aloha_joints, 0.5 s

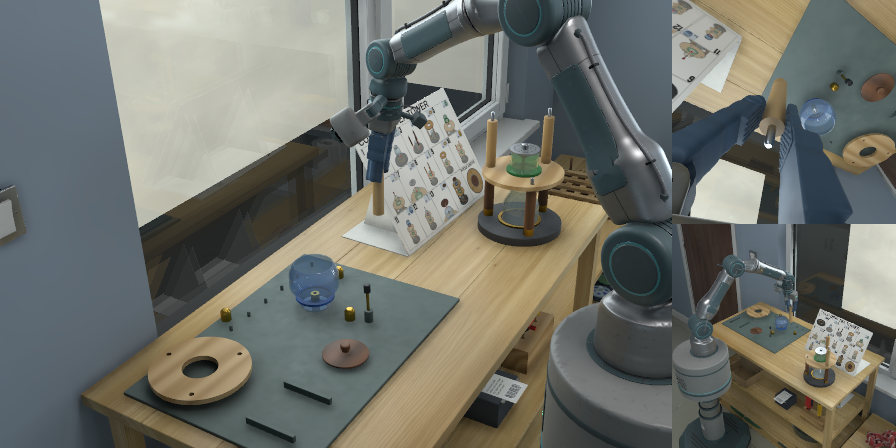R joints 17 31 88 6 54 -35, 633 -162 266, 15 4 -99, -26 96 0, 22. Torso joints 205. Base. Camera -194 1115 946, 52 -72 -46, -82 -57 -4
[0.294, 0.534, 1.542, 0.100, 0.935, -0.616, 0.25, 0.205, 0.000, 0.000, 0.000]

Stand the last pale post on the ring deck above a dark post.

[0.545, 0.472, 1.571, 0.122, 0.995, -0.872, 0.00, 0.205, 0.000, 0.000, 0.000]
